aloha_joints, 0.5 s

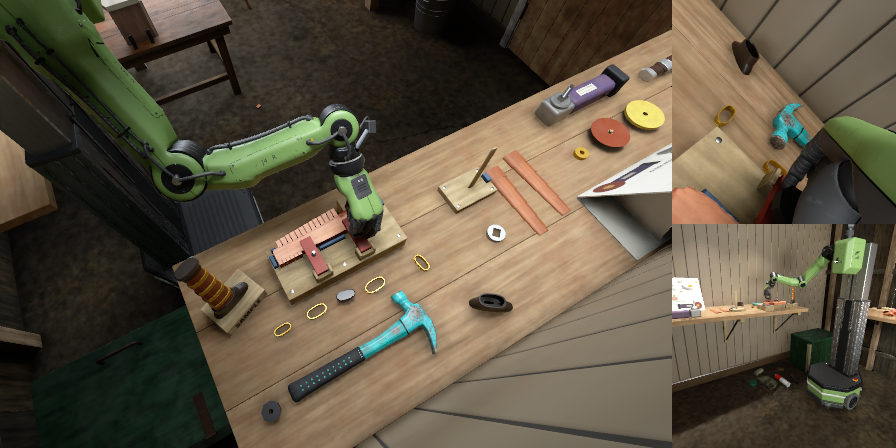R joints 17 40 83 -97 64, 458 -533 923, -17 -3 -98, 19 -98 0, 28, tips 15 18 124, 14 79 125, 6 43 74, -10 40 66. Torso joints 783. Base. Camera 285 -827 1623, 16 40 -90, 92 -39 -1
[0.300, 0.690, 1.445, -1.698, 1.122, 0.29, 0.015, 0.018, 0.124, 0.014, 0.079, 0.125, 0.006, 0.043, 0.074, -0.010, 0.040, 0.066, 0.783, 0.000, 0.000, 0.000]

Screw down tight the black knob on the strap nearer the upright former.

[0.245, 0.710, 1.500, -1.773, 1.097, 0.26, 0.015, 0.018, 0.124, 0.015, 0.072, 0.125, 0.006, 0.044, 0.074, -0.010, 0.040, 0.066, 0.783, 0.000, 0.000, 0.000]
